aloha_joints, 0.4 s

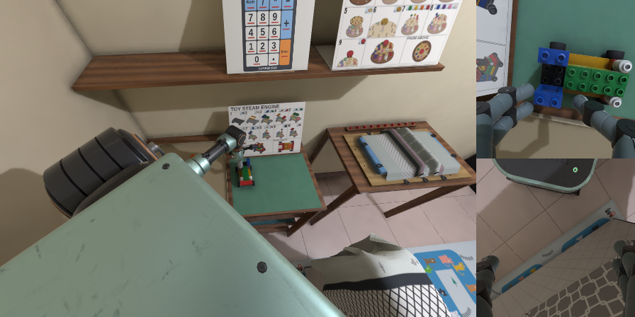R joints -29 11 64 16 -36 -23, 103 -331 688, 0 0 -100, 97 26 0, 126, tips 0 -75 146, 12 74 147, -12 74 147. L joints 7 22 77 23 -78 51, 471 395 902, 11 0 -99, -56 -82 -6, 44, tips 0 28 146, 12 -32 147, -12 -33 146. Torso joints 935. Base. Head 44 56. Camera 103 50 1685, 40 39 -83, 69 -72 0
[0.115, 0.384, 1.346, 0.394, -1.363, 0.883, 0.35, 0.000, 0.028, 0.146, 0.012, -0.032, 0.147, -0.012, -0.033, 0.146, -0.506, 0.192, 1.119, 0.283, -0.622, -0.397, 1.00, 0.000, -0.075, 0.146, 0.012, 0.074, 0.147, -0.012, 0.074, 0.147, 0.935, 0.000, 0.000, 0.000, 0.766, 0.975]

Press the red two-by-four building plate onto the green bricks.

[0.101, 0.410, 1.427, 0.416, -1.427, 0.910, 0.32, 0.000, 0.029, 0.146, 0.012, -0.028, 0.147, -0.012, -0.028, 0.146, -0.506, 0.192, 1.118, 0.283, -0.622, -0.397, 1.00, 0.000, -0.075, 0.146, 0.012, 0.074, 0.147, -0.012, 0.074, 0.147, 0.935, 0.000, 0.000, 0.000, 0.764, 0.975]
